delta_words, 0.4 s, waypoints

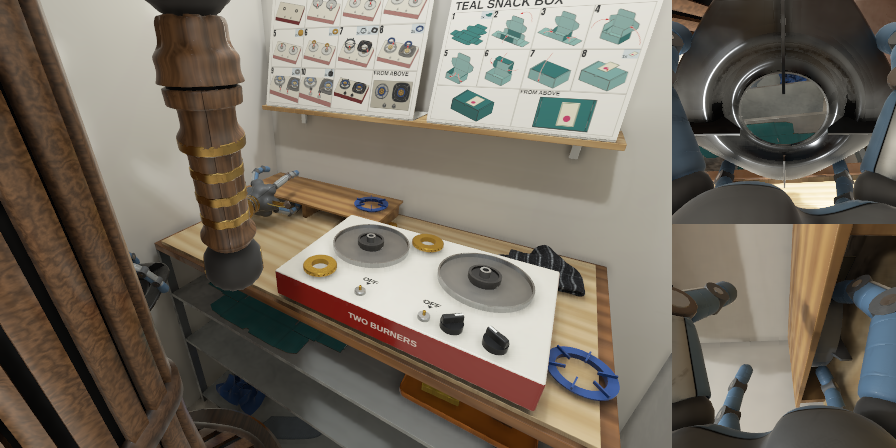R -207 465 1170, 39 6 92, -67 71 23, 151, tips 0 -85 179, 85 0 178, 0 85 178, -84 0 179. L -563 557 666, 12 98 13, -99 13 -5, 195, tips 0 126 167, 127 0 167, 0 -127 167, -127 0 167. Base. Camera 1362, -1 47 88, 100 1 0

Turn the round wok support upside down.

R right 4 away 18 tipaway 1 close 1t500500500i500500501m501499501r500500500 L up 1 tipaway 0t494459511i434499513m501564513r563499512 B500500500
